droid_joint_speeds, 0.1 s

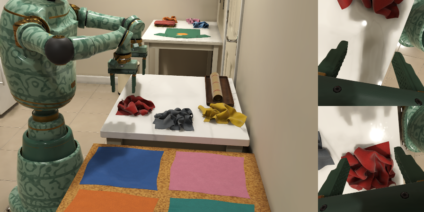R joints 100 54 -92 117 124 -105 6, 442 -225 960, 0 3 -100, -100 -1 0, 71. L joints 88 13 -77 98 124 -125 36, 451 3 965, 1 -3 -100, -100 0 -1, 71. Torso joints 294. Base. Camera 712 -1582 1461, -8 92 -38, 99 10 2

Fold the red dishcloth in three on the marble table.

[-0.42, 0.10, 0.05, 0.10, -0.43, 0.43, -0.19, 0.53, -0.36, 0.07, 0.06, 0.29, -0.45, 0.27, -0.03, 0.52, 0.000, 0.000, 0.000, 0.00]
